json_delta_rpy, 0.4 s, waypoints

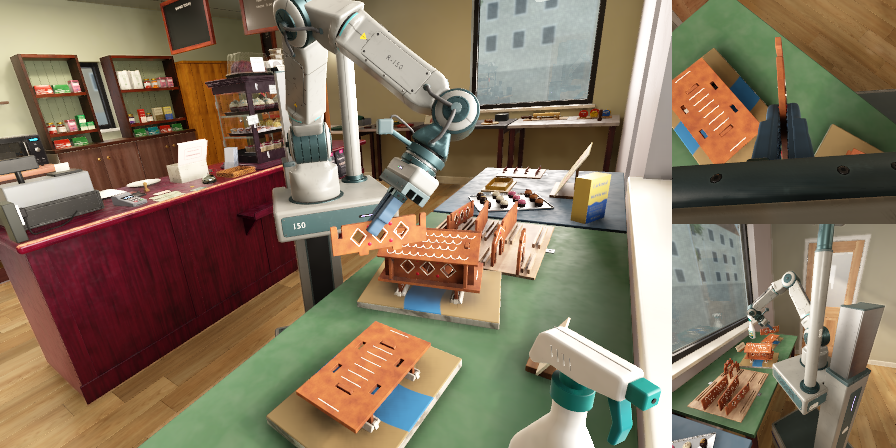R 541 44 207, 0 -66 -75, -100 -1 1, 6. Base. Camera 1108 -105 431, -93 14 -34, 18 98 -10

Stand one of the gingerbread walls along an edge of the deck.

{"arm": {"position": {"x": 86.9, "y": -62.9, "z": -54.8}, "rotation": {"roll": 0.0, "pitch": -0.3, "yaw": 26.3}, "grip": 0.06}}
